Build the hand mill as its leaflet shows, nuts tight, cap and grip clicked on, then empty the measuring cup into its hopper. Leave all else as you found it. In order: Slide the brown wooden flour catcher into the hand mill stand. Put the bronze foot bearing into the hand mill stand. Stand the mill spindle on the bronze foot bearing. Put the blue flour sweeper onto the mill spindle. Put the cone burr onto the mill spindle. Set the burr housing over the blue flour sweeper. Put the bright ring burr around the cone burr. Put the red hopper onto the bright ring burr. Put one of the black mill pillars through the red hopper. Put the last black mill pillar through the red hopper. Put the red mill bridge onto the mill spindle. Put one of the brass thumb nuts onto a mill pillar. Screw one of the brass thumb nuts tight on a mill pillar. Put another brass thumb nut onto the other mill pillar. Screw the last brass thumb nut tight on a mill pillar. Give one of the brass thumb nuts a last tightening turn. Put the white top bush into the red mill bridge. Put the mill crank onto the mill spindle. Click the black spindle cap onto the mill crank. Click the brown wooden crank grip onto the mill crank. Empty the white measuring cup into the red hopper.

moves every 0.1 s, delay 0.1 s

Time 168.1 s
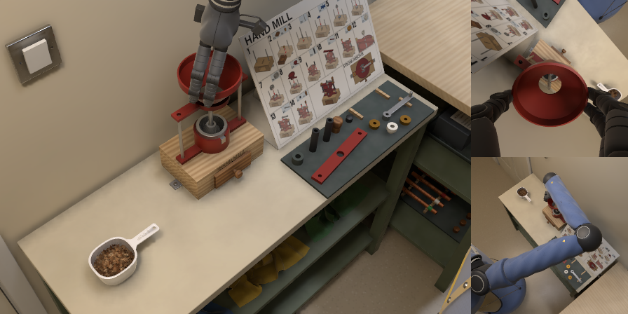C551 R487701470483598504480500402127t500424677i515573679m485574678e597578506

R500498499
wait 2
R500498499501499500500
R499499500
R498499500501500501500
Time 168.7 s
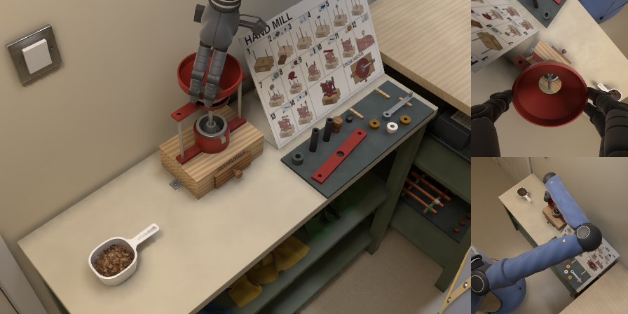C551 R487701470483598504481501402127t500424677i515573679m485574678e597578506

R499498498
R500498497
R500498496
R501498496
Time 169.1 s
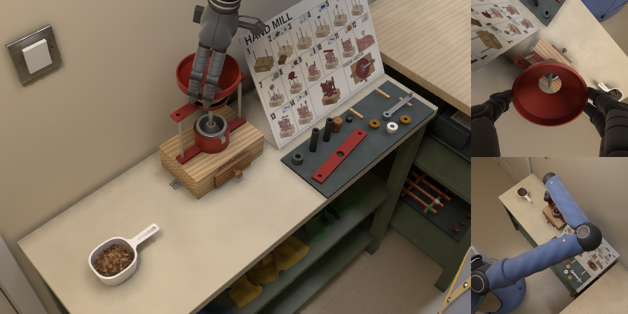C551 R487701470482598505481501402127t500424677i515573679m485574678e596578506

hold
R502497497
R503497497
hold
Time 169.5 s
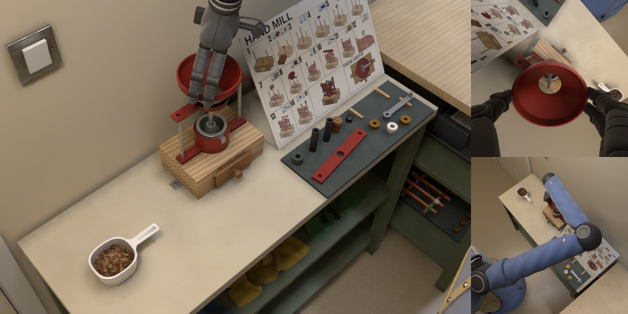C551 R487701470482598505481502402127t500424677i515573679m485573678e596578506

R503498499
hold
R502498500
R501498500
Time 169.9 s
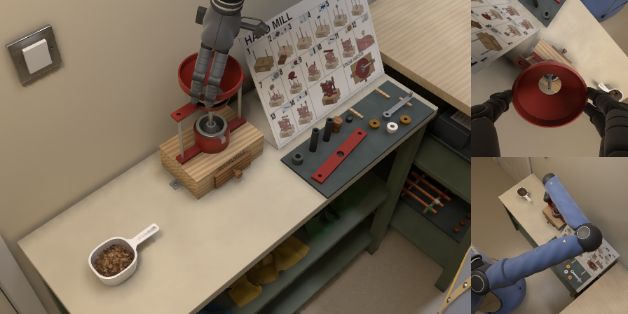C551 R488701470482598505481502402127t500424677i515573679m485573678e597578506

R500498501
hold
R499498500
R499498500
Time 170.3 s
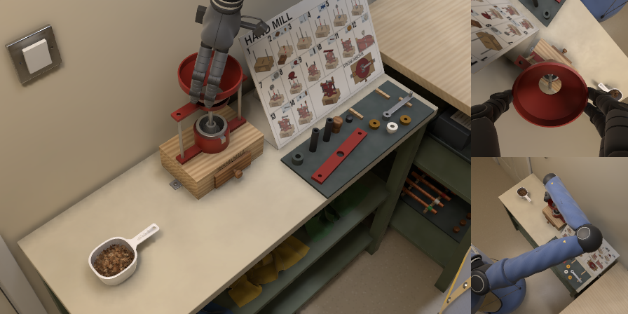C551 R488701470482598504481501402127t500424677i515573679m485574678e598579506

R498498499
hold
R501498497
R502499497
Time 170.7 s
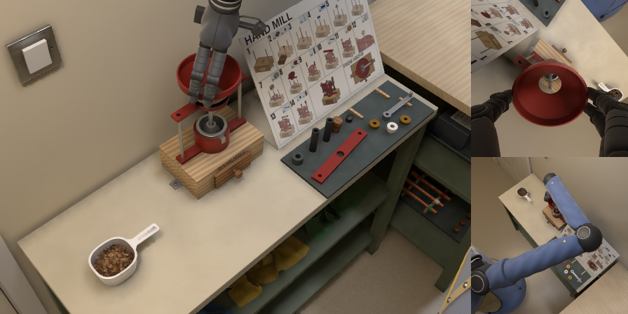C551 R487702471482598504481501402127t500424677i515573679m485574678e597579506

R501501498
R500502498500499500500
R500503498
R501502498
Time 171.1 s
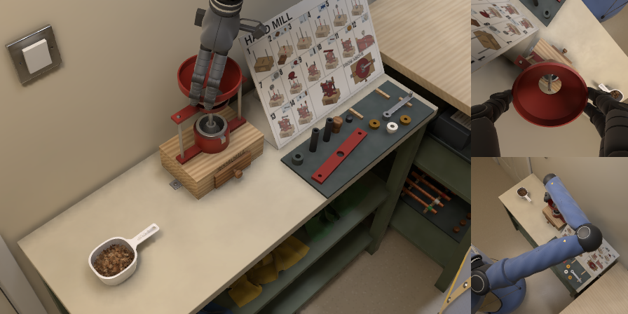C551 R487703470482598504481501402127t500424677i515573679m485573678e596580506

R501501498
hold
hold
R500500498
R499499497
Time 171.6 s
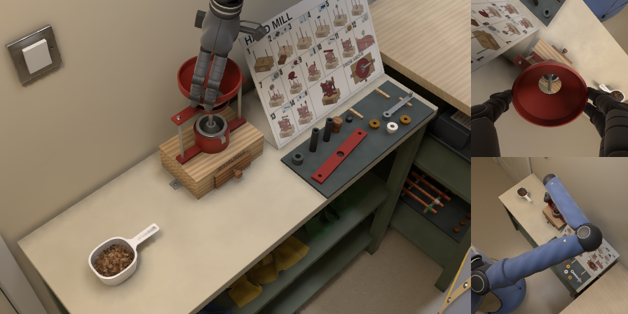C551 R487704470482598505481501402127t500424677i515573679m485573678e596580507

hold
R501499498
R502499499
R503499500
R503499500
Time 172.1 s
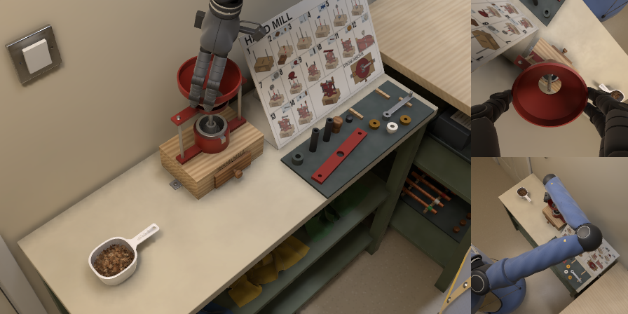C551 R487704470482598505481501402127t500424677i515573679m485573678e596580506

R501499499
R499499499
R498499499
R498499498
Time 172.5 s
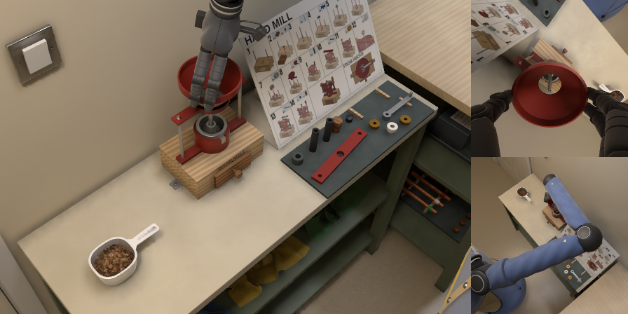C551 R487704470482598505481501402127t500424677i515573679m485573678e596580507

R500499498
R501499497
R503499497
hold
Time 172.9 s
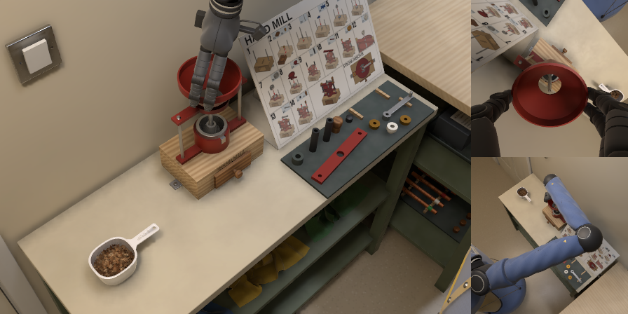C551 R487704470482598504481501402127t500424677i515573679m485573678e596581507

R501499499
R500499500e500500500
R499499501
hold
